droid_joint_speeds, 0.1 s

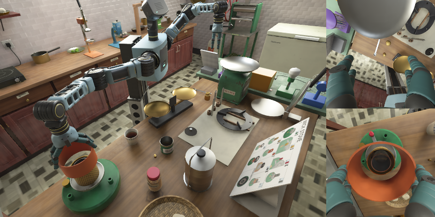R joints 87 135 -77 57 86 -100 -131, -75 -749 264, 0 0 -100, 61 79 0, 112, tips 19 -73 126, 19 76 125, -19 76 125, -19 -73 127. L joints 140 41 -114 97 -53 97 -40, 434 183 419, 0 0 -100, 0 -100 0, 112, tips 19 66 131, 19 -66 131, -19 -66 131, -19 66 131. Torso joints 754. Base. Camera 405 -1081 815, -23 76 -61, 97 25 -5

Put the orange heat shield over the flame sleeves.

[0.21, 0.04, -0.26, 0.08, -0.05, 0.17, 0.02, 0.00, 0.000, 0.000, 0.000, 0.000, 0.000, 0.000, 0.000, 0.000, 0.000, 0.000, 0.000, 0.000, 0.00, 0.00, 0.00, 0.00, 0.00, 0.00, 0.00, 0.00, 0.000, 0.000, 0.000, 0.000, 0.000, 0.000, 0.000, 0.000, 0.000, 0.000, 0.000, 0.000, 0.000, 0.000, 0.000, 0.00]
